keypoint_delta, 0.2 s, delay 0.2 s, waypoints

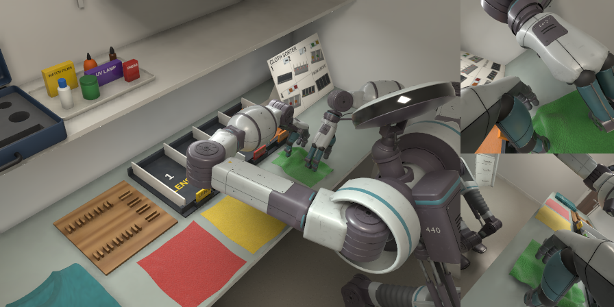R 386 1096 1315, 0 100 0, -66 0 -75, 76, tips 22 10 153, 30 106 154, 6 105 154. L 297 1095 1398, 0 100 0, -67 0 -74, 75, tips 21 -10 153, 30 -106 155, 6 -106 154. Base. Camera 1131, 1 63 78, 100 -2 0

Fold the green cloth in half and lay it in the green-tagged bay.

R500480495497500497503500503t500500500i500500500m500500500 L499480499505501505499499499t500500500i500501500m500500501 B501500500
